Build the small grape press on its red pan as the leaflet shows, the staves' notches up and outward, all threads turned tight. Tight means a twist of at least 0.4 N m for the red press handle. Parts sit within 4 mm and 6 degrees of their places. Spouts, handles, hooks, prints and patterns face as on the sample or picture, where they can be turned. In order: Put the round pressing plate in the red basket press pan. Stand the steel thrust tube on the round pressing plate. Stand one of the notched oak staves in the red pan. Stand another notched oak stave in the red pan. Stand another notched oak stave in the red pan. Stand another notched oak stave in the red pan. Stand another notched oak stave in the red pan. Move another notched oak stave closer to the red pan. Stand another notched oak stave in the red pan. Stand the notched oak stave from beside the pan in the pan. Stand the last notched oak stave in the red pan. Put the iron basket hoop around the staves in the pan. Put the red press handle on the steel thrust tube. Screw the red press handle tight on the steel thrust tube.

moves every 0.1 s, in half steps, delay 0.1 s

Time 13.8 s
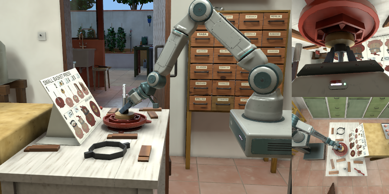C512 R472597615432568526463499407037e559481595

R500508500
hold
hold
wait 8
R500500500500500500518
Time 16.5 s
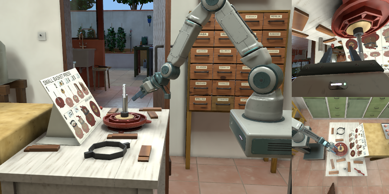C512 R489582630435563542445499417055e573469592

R476522602498520496500
R468532597497520495500
R461540591495518494500
R462540589494518492500
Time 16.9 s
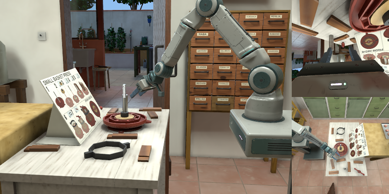C512 R486585651443565551433499426055e566475596

R467536586490516489500
R472528577490512489500
R481518559492508493500
R490510541495506496500
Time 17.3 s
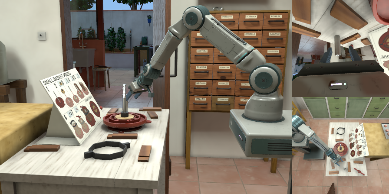C512 R479593669454572552425500434055e553488596

R497502520
R498500505499502498500
hold
hold
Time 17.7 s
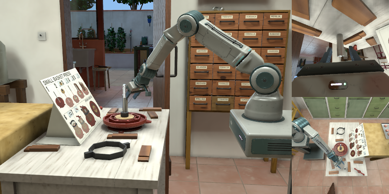C512 R478594674457574551423500436055e548492594

hold
hold
hold
R493508508
R485518519
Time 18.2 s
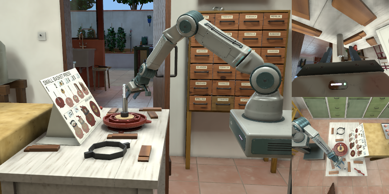C512 R477594674457574552423500436055e548492593

R480528526
R477528530
R479524529
R480520526
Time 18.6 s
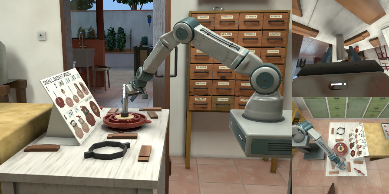C512 R473600680457574551423500436055e544499596

R481514521
R484508517500498500500
hold
hold
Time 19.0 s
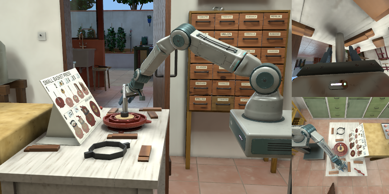C512 R470602684457574551423500436055e541506598

hold
hold
R500500500500500500464
hold
hold
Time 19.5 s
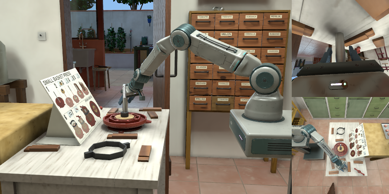C512 R470603684457574551424500436053e541506598

hold
hold
hold
R502482499
R502462495
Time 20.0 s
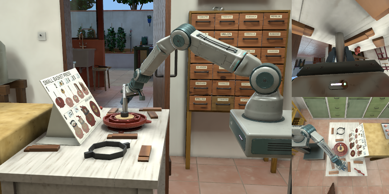C512 R470602684457574551424500436029e541506599

R501430479501494502500
R505410462501488502500e528430470
R508400449500486500500e537420463
R506400441502484499500e540422460
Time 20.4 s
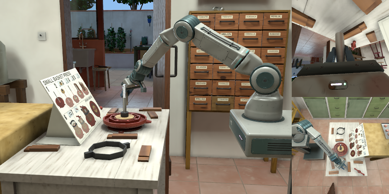C512 R470589679454574548427499431029e545497595

R503402436502484499500
R504404433500484500500
R501408428500484500500
R501410423500484500500
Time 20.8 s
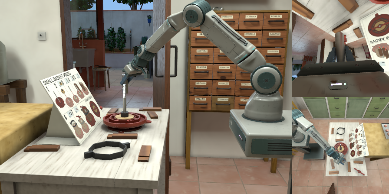C512 R471569665449574543435500424029e553482586

R501414419500484500500
R501420414500482500500
R501426410500482500500
R501432405500482500500
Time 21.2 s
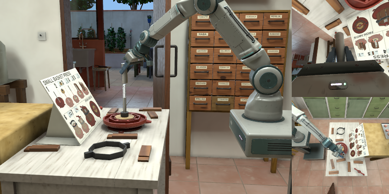C512 R471553649444574537445500416029e563471575

R502444398500484500500
R505460394500484500500
R506486396500482500500
R507508407500484500500
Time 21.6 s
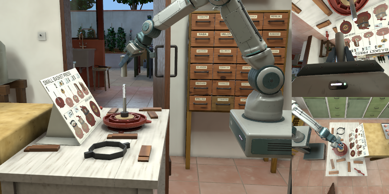C512 R471542627440574530456500410029e573463565

R505524435500488500500
R503526462
R503516487
hold
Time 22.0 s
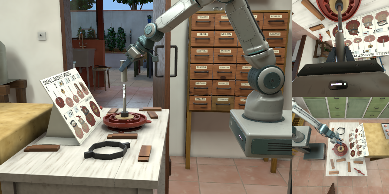C512 R472547616439575526462501407029e577461563

R502498499
hold
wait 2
R500498500501498502500
hold
